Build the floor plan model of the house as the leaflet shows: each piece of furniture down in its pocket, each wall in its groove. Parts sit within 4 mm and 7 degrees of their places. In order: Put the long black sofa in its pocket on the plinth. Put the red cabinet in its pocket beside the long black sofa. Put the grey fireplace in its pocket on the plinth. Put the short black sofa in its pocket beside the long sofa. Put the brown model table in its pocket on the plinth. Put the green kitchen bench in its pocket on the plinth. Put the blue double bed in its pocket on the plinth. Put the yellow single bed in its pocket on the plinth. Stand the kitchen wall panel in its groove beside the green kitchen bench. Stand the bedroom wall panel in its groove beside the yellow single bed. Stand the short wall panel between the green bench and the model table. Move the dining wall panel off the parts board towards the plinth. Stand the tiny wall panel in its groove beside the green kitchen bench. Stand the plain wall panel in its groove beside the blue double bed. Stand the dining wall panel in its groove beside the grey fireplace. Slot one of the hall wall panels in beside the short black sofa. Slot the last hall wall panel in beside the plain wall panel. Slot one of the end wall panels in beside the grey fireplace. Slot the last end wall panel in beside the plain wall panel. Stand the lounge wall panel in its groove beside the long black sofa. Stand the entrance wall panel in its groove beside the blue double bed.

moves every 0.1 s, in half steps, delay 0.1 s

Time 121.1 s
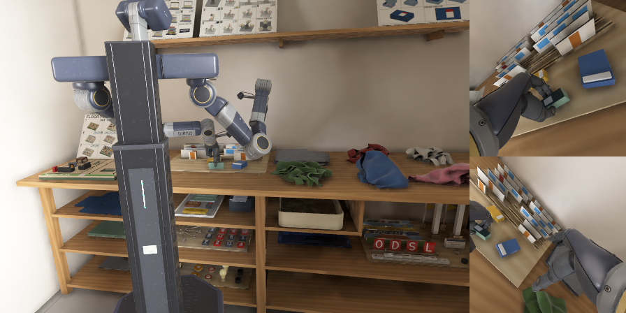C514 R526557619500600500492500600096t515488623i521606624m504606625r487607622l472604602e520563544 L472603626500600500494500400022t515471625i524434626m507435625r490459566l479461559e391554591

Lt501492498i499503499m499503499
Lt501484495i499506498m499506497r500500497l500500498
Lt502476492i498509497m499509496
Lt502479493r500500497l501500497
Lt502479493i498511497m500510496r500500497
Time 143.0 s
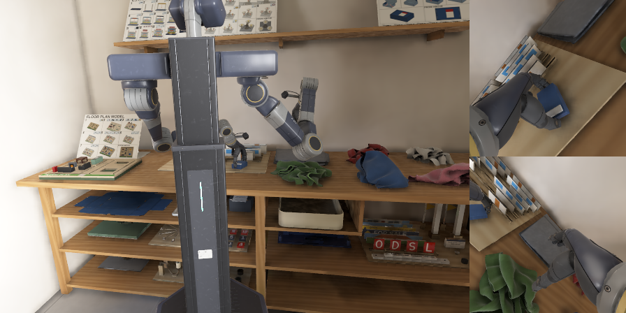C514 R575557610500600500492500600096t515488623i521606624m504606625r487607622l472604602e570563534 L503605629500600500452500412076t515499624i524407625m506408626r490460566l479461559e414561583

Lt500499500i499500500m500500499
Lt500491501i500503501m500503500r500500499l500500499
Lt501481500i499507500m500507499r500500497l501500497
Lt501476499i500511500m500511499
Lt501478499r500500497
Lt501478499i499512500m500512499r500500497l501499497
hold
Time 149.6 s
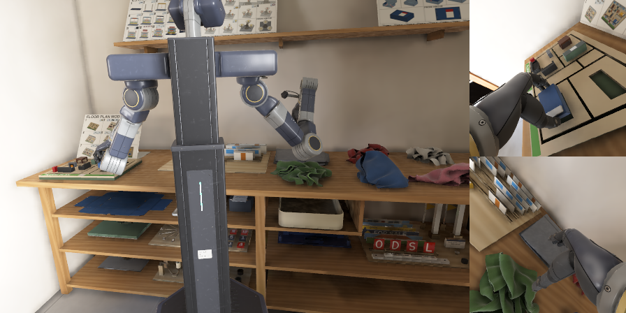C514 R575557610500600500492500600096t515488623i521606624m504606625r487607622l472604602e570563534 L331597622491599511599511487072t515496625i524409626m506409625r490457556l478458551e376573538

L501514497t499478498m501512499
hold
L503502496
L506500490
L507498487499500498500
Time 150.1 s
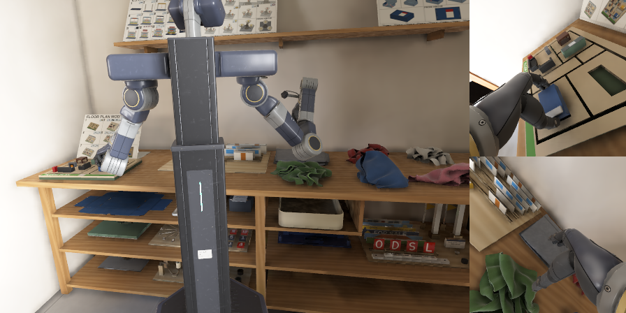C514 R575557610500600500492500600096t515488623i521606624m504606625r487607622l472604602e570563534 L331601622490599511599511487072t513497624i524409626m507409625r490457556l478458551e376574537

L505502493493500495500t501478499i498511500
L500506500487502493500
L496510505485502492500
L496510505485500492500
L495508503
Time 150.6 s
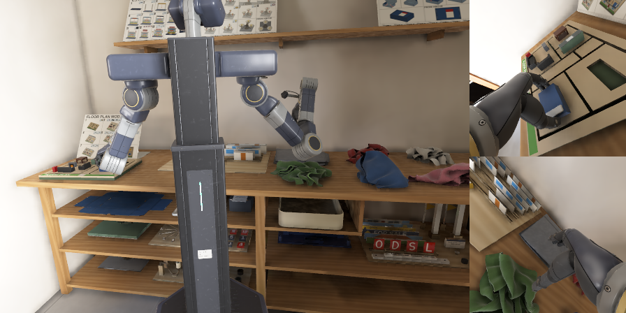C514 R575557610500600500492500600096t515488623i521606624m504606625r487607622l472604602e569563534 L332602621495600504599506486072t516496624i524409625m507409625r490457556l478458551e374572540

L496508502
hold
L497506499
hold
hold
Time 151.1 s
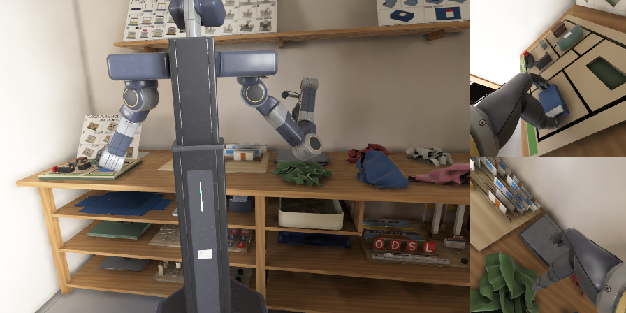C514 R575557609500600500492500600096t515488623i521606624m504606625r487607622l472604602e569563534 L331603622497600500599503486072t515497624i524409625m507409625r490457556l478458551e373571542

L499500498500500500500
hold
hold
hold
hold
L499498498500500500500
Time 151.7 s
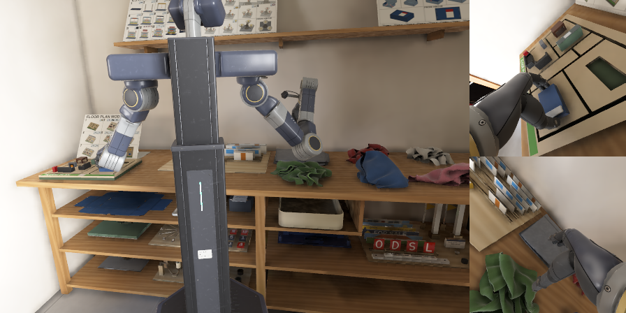C514 R575557610500600500492500600096t515488623i521606624m504606625r487607622l472604602e570563534 L331602622497600500599503486072t515497624i524409625m507409625r490457556l478458551e372571542

hold
L499500498
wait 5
Lt501481500i499509501m500509500
Lt500492500i500504500m500504500
Lt500501500i500499500m500499500
Lt500502500i500498500m500498500
Lt500503500i500497500m500497500
Lt500503500i500496500m500496500
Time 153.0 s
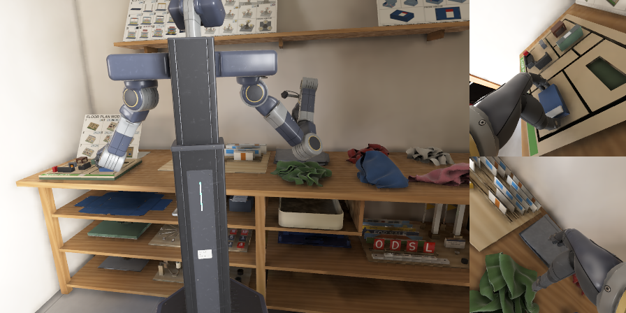C514 R575557610500600500492500600096t515488623i521606624m504606625r487607622l472604602e570563534 L331603622498600499599502486078t515500624i524407625m506407625r490457556l478458551e372571542

Lt500504500i500497500r500501502l500501501
Lt500502500m500499500r500502506l501502505
Lr500500505l500501504
L499490498r500501503l500501503
L499478498501502502500t501495501i500502500m500502500r500501505l500501505
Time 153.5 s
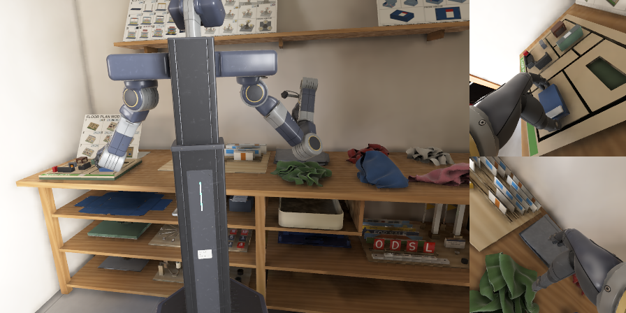C514 R575557610500600500492500600096t515488623i521606624m504606625r487607622l472604602e570563534 L331602622498600500599502486084t514503624i524404625m507404625r490459561l478460555e372571542

L502452499501504502500t501487501i500511500m500511500l501501504
L504426500500506500500t500487500i500512500m500512500
L530428505500518500500t500490500i500511500m500512500
L563444512500528500500t500498500i500505500m500505500e493494504
L588468517499530498500t500497500i500505500m500504500e503500505
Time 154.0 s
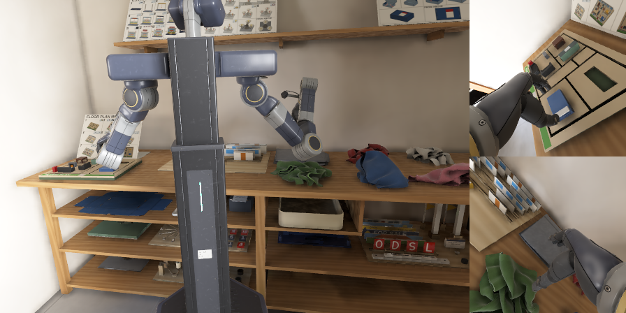C514 R575557610500600500492500600096t515488623i521606624m504606625r487607622l472604602e570563534 L336587623497600500597503476057t515489625i524417625m506417625r490460566l479461559e370568544

L599486520499530498500t500497500e512506510
L604498522499530498500m500502500e517510511
L604500522499534498500t500498500i500502500m500502500e517508511
L604500522499536498500i500501500m500501500e515506512
L604500522500534500500e515504515
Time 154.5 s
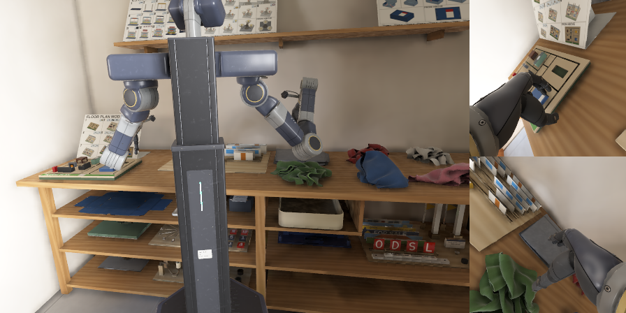C514 R575557610500600500492500600096t515488623i521606624m504606625r487607622l472604602e570563534 L364584629498600500585502448050t515486625i524421625m506421625r490460566l479461559e373570546

L602500521500534500500e513502520
L602500521501536497500e512500523
L604500522501536497500e511498528
L604498522499536498500e511494533
L602498521499536498500e512490536
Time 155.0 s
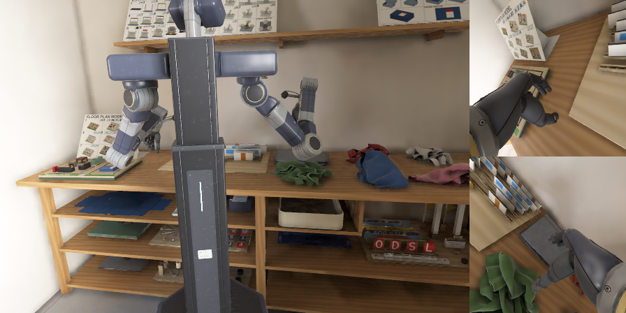C514 R575557610500600500492500600096t515488623i521606624m504606625r487607622l472604602e570563534 L393584635498600501563502422050t515486625i524421625m506421625r490460566l479461559e376570552

L602500521499536498500e513488538
L602500521499536498500e515488542
L603500523502534499500e517486545
L603500523502534499500e521484548
L602498521499536498500e524480549
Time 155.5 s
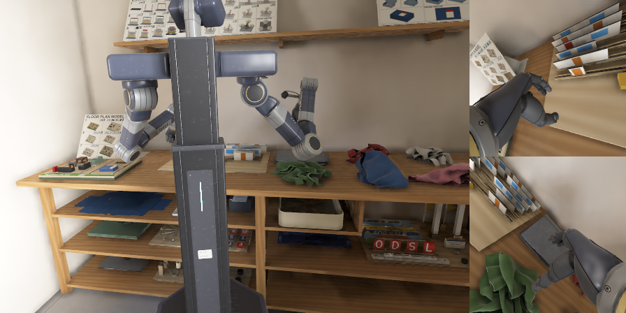C514 R575557610500600500492500600096t515488623i521606624m504606625r487607622l472604602e569563534 L423585642499600501532501405050t515486625i524421625m506421625r490460566l479461559e381567564

L602498521499536498500e528478549
L602498521501534497500e532478548
L602500521501532497500e537476548
L600500522502528499500
L593504521500528500500
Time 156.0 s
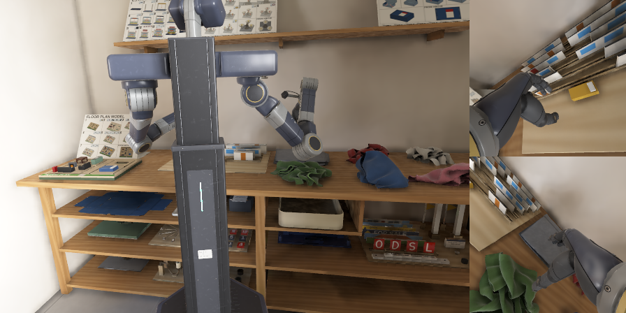C514 R575557610500600500492500600096t515488623i521606624m504606625r487607622l472604602e570563534 L455585649499600500498500400050t515486625i524421625m506421625r490460566l479461559e392559580

L584510517499528498500
L553514510501522497500
L520512503502514499500
L502508499502508499500
hold
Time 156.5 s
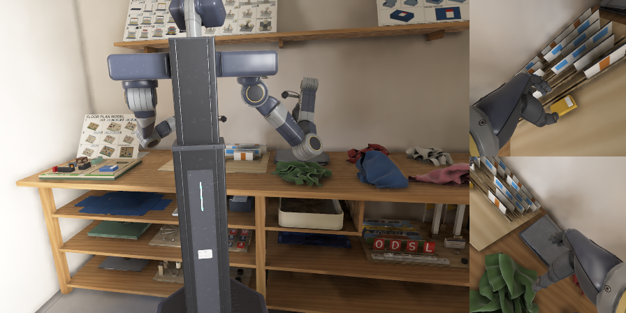C514 R575557610500600500492500600096t515488623i521606624m504606625r487607622l472604602e570563534 L468588651499600500480500402050t515486625i524421625m506421625r490460566l479461559e398557584

hold
hold
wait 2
L496498497
hold
L497498499
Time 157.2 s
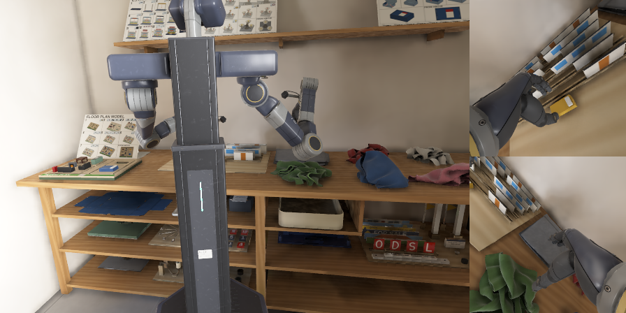C514 R575557610500600500492500600096t515488623i521606624m504606625r487607622l472604602e570563534 L467588651500600500479500402050t515486625i524421625m506421625r490460566l479461559e398557584

hold
hold
L497520499
L497542499499498498500e499510489
L496552497e498514488
L496550497e500516487
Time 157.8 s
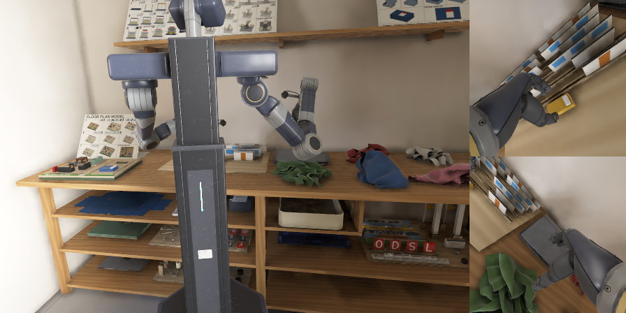C514 R575557610500600500492500600096t515488623i521606624m504606625r487607622l472604602e569563534 L467594652500600499480500402050t515486625i524421625m506421625r490460566l479461559e398558583

L499542498
L499534498
L499526498
L499518498
L499508498
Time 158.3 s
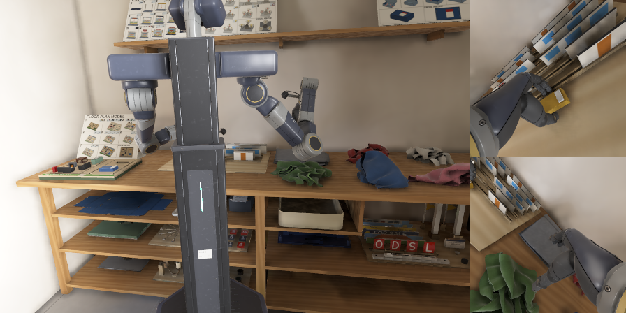C514 R575557610500600500492500600096t515488623i521606624m504606625r487607622l472604602e570563534 L467604652500600499480499402050t515486625i524421625m506421625r490460566l479461559e398562580

hold
Li500499500m500499500
Lt500496500i500504500m500504500
Lt500495500i500505500m500505500
Lt500495500
Lt500495500i500505500m500505500
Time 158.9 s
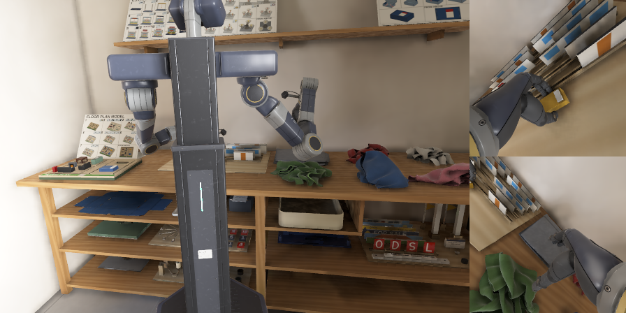C514 R575557610500600500492500600096t515488623i521606624m504606625r487607622l472604602e570563534 L467605652500600500480500402043t515483625i524424626m506425625r490460566l479461559e398562579

Lt500496500i500506500m500505500
Lt500496500m500505500
Lt500495500i500506500m500505500
Lt499500500i500506500m500499500
Lt500496499i499503499m500502499
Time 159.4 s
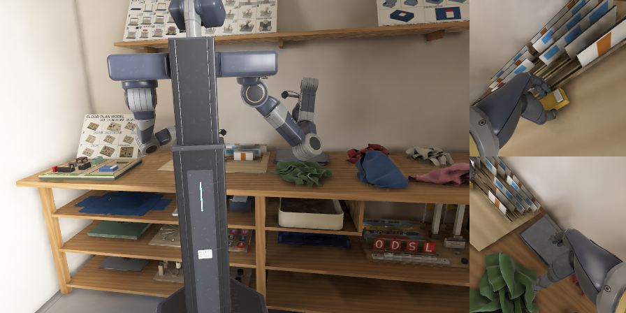C514 R575557610500600500492500600096t515488623i521606624m504606625r487607622l472604602e570563534 L467605652500600500480500402033t515479625i524430626m506430626r490460566l479461559e398562579

Lt501487497i499505498m500506498r500500498l500500498
Lt502478494i498508497m500510497r500500497l501500497
Lt502477494i499510498
Li499511498m499510497r500500497l501499497
Lr500500497
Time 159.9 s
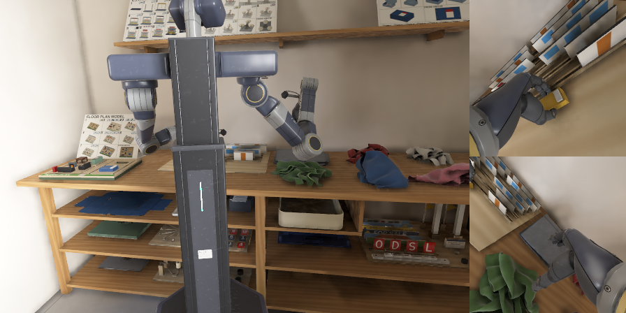C514 R575557610500600500492500600096t515488623i521606624m504606625r487607622l472604602e570563534 L467605652500600499480500402031t515476624i524431625m507431625r490460563l479461557e398562579

Ll500500498
Lr500500497l500500498
hold
L498496496r500499497l500499498
L498482496
L497464499
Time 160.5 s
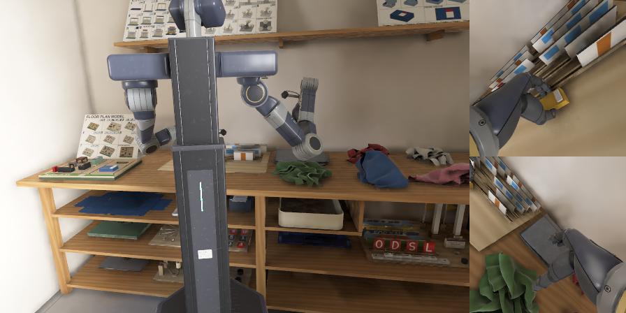C514 R575557610500600500492500600096t515488623i521606624m504606625r487607622l472604602e570563534 L467605652500600500480500402031t515477624i524431626m506431625r490460558l479460553e398562579

L497436499r500499499l500499499
L494414497e493470524
L467416497503500501500e476474515
L434434499r499499499l500499499e458488497
L409462499503500501500e447504476
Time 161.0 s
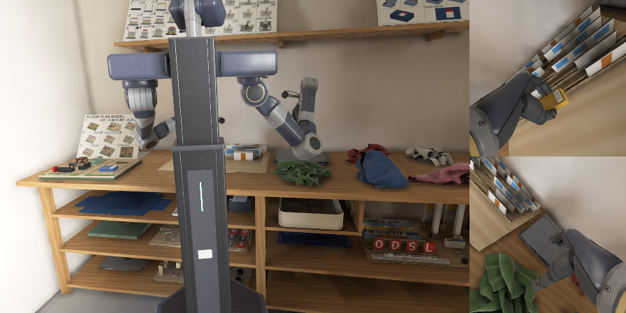C514 R575557610500600500492500600096t515488623i521606624m504606625r487607622l472604602e569563534 L464588652500600501480501402030t515477624i524431626m506431625r490458557l478459552e395557583

L395484499504498503500e443512460
L392496501503498501500e443514453
L392498501503500501500e449514450
L389498500505498502500e452512448
L391498499505498502500
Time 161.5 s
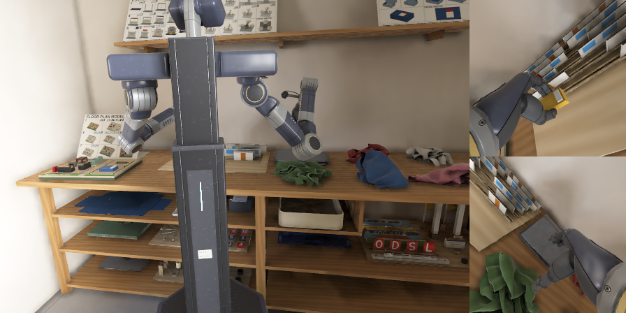C514 R575557610500600500492500600096t515488623i521606624m504606625r487607622l472604602e569563534 L436582652499600504481504402030t515477624i524431626m506431625r489458556l478458551e380560572

L391500499
L392500501503498501500
L390500502505498502500e469500458
L391498499e468496460
L391498499504498503500e472496465
